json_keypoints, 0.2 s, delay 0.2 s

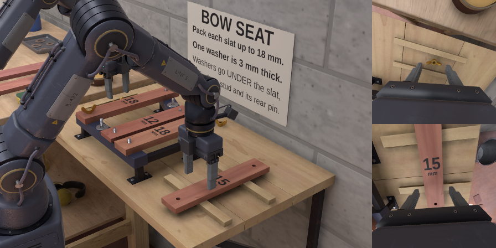R 462 -283 67, 0 0 -100, 5 -100 0, 77. L 559 325 47, 0 0 -100, 97 24 0, 61. Base. Camera -152 -1135 735, 50 74 -45, 83 -56 -1
{"right": {"points": [461.5, -282.6, 187.4, 459.8, -234.2, 67.4, 464.4, -331.0, 67.4]}, "left": {"points": [559.1, 325.9, 167.3, 598.0, 335.3, 47.1, 519.7, 315.7, 47.4]}, "base": [0.0, 0.0, 0.000]}

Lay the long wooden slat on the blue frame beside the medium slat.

{"right": {"points": [462.2, -281.1, 179.1, 460.6, -233.0, 58.9, 465.1, -329.8, 59.2]}, "left": {"points": [559.0, 326.0, 167.3, 597.9, 335.3, 47.2, 519.5, 315.7, 47.5]}}
